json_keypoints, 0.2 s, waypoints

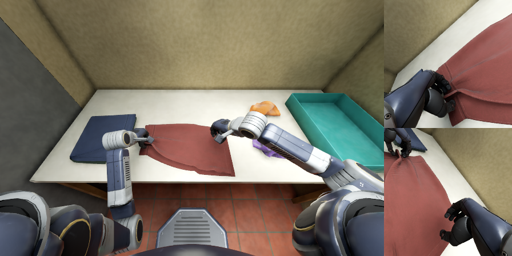R 456 -122 101, 0 0 -100, 88 47 0, 31, tips 15 24 124, 21 70 125, 4 70 125, -12 71 122, -27 72 109. L 469 244 31, 0 0 -100, -100 0 0, 26, tips 16 -28 123, 21 -69 125, 4 -70 125, -12 -72 121, -28 -74 109. Base. Head 0 52. Camera 109 -1 620, 62 0 -79, 0 -100 0
{"right": {"points": [456.4, -121.7, 221.1, 433.6, -133.8, 101.2, 478.4, -109.7, 101.0], "thumb": [15.1, 24.0, 124.4], "index": [21.0, 69.6, 125.1], "middle": [4.1, 70.0, 125.3], "ring": [-12.4, 70.6, 121.5], "little": [-27.5, 72.4, 109.0]}, "left": {"points": [468.8, 244.6, 151.1, 446.0, 244.5, 31.0, 492.3, 244.3, 31.1], "thumb": [15.6, -28.1, 123.5], "index": [20.8, -69.3, 124.8], "middle": [4.4, -69.5, 125.0], "ring": [-12.4, -71.8, 121.4], "little": [-27.8, -73.6, 109.1]}, "base": [0.0, 0.0, 0.000], "head": [-0.001, 0.902]}

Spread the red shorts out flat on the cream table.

{"right": {"points": [456.0, -121.6, 221.3, 433.2, -133.7, 101.4, 478.0, -109.7, 101.2], "thumb": [14.8, 24.0, 124.1], "index": [21.0, 69.8, 125.2], "middle": [4.1, 69.4, 125.5], "ring": [-12.5, 70.4, 121.5], "little": [-27.4, 72.2, 109.0]}, "left": {"points": [468.8, 244.4, 144.6, 442.4, 244.3, 24.5, 495.6, 244.0, 24.6], "thumb": [14.7, -22.7, 124.2], "index": [20.8, -71.1, 125.5], "middle": [4.4, -71.4, 125.7], "ring": [-12.4, -71.7, 121.4], "little": [-27.7, -73.5, 109.1]}, "base": [-0.2, 0.1, 0.000]}
